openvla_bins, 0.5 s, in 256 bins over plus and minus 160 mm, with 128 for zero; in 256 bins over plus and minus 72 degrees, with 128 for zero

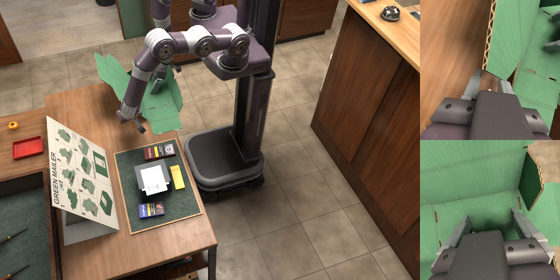R -282 -261 1815, -45 66 60, -31 -74 59, 92. L -353 -97 1653, -23 13 96, 88 -39 26, 40. Base. Camera 1270, 0 -63 -78

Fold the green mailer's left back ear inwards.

128 128 128 128 128 128 251 166 119 135 134 129 134 183 128 128 128
